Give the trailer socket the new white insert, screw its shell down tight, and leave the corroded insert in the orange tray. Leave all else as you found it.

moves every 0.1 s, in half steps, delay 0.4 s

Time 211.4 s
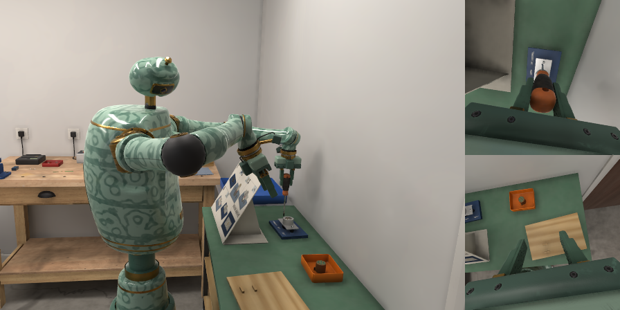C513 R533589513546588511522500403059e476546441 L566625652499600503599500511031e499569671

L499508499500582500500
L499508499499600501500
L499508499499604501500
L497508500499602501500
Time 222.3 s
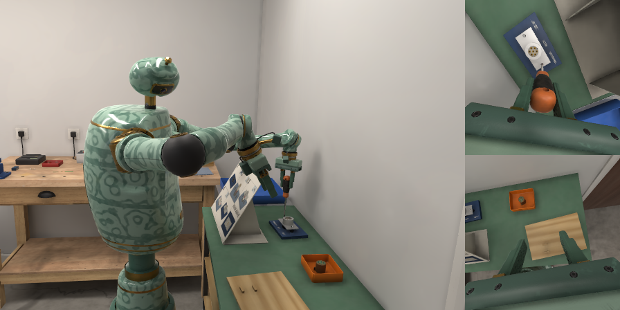C513 R533589513546588511522500403059e476546441 L567628653498600497421500562031e499581667

L500500500499612501500
L497496500500602500500
L497492500500562500500
L499488501497514500500
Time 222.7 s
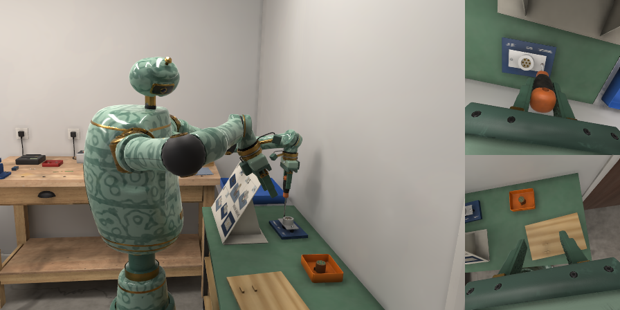C513 R533589513546588511522500403059e476546441 L567628653496600500495499600031e500583665

L500490500500456500500
L500496500500410500500
L500498500500392500500
L499498501500390500500
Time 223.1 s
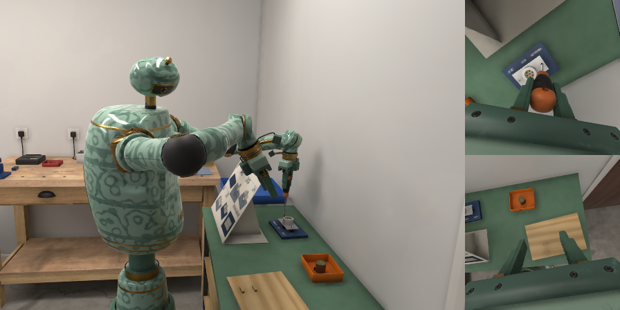C513 R533589513546588511522500403059e476546441 L567627653497600503560500580031e500584664

L499498501501390499500
L500498500501388499500
L499498499499388499500
L497498500499388499500
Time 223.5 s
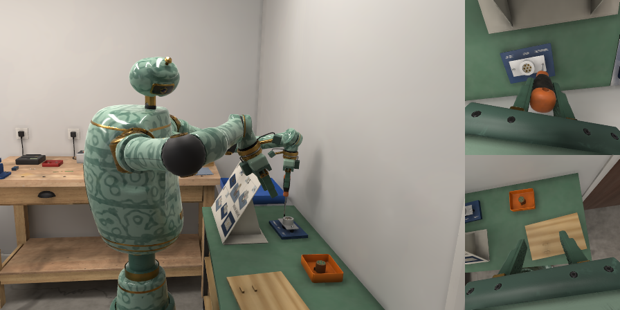C513 R533589513546588511522500403059e476546441 L567626653496600500509500600031e500582664

L499498501500388500500
L499498501500390500500
L499498499500390500500
L499498499500388500500
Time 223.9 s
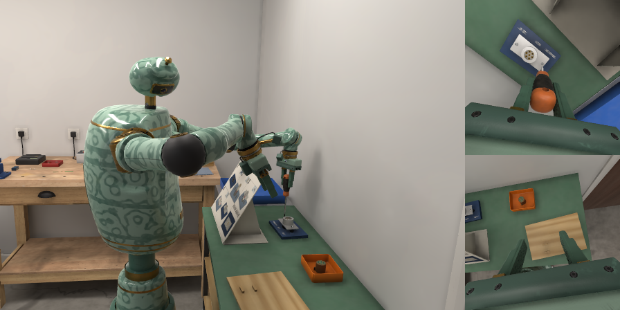C513 R533589513546588511522500403059e476546441 L567626653497600498439500579031e499580667

L497498500500388500500
L497498500499390499500
L499498499499390499500
L500498500500388500500
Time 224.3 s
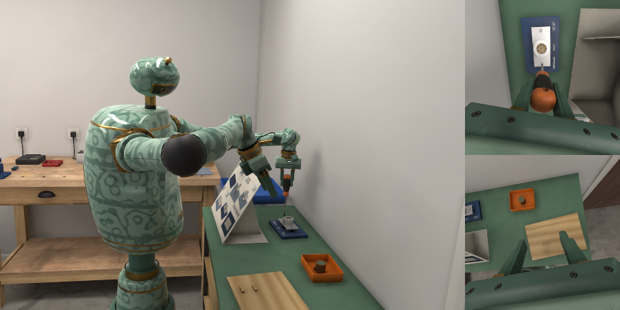C513 R533589513546588511522500403059e476546441 L567626653500600496400500495031e498578670

L499498499500388500500
L499498499500388500500
L497500500500388500500
L500498500499390499500
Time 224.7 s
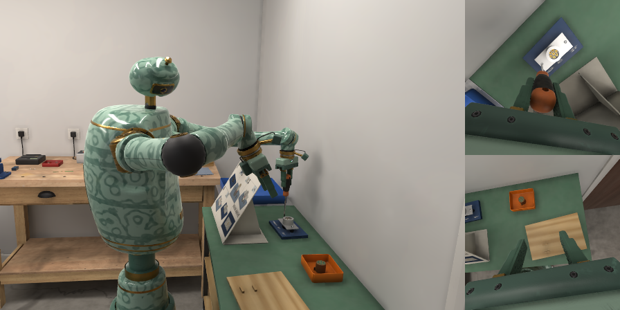C513 R533589513546588511522500403059e476546441 L567626653504600497438500422031e496576672

L500498500500390497500
L499498499501396499500
L499504499500436500500
L500510500499478499500
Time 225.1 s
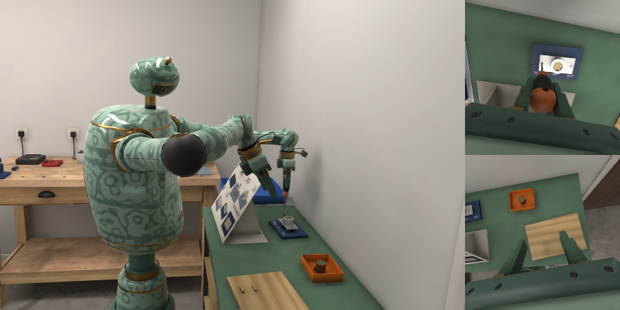C513 R533589513546588511522500403059e476546441 L567626653504600501519500402031e497574673

L499508499
L499502499
hold
hold
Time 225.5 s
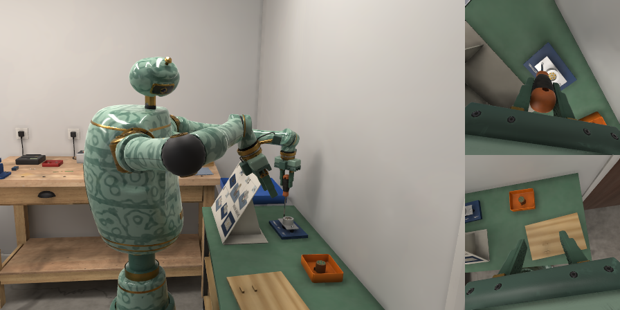C513 R533589513546588511522500403059e476546441 L567627653502600503578500437031e498572672

L499502499499548501500
L497500500499596501500
L497500500499610501500
L499502501499612501500
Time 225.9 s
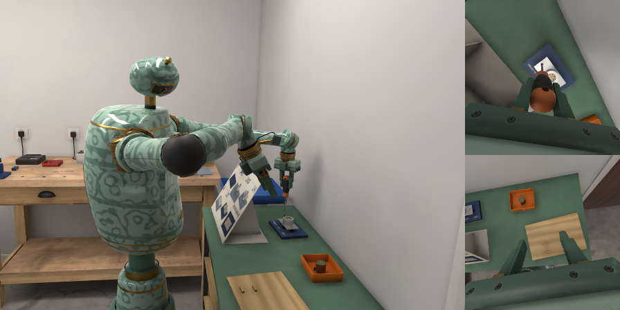C513 R533589513547588511522500403059e476546441 L567628653503600503579500438031e497572672

L499502501500612503500
L499502501501610501500e500504500
L499502501500612500500
L499502501499612501500
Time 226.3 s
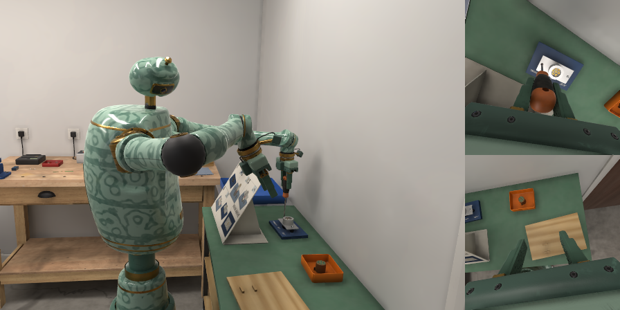C513 R533589513546588511522500403059e476546441 L567628653504600502543500410031e496574673

L500502500501610501500
L500502500501612501500
L500502500500612500500
L500502500500610500500
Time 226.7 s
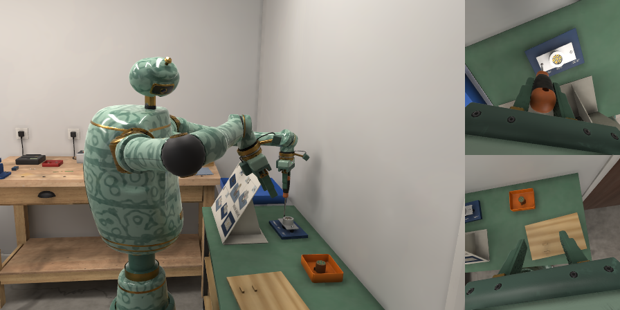C513 R533589513546588511522500403059e476546441 L567628653504600498459500409031e496576673

L500502500500610500500
L500502500500612500500
L500502500500612500500
L499502499500612500500
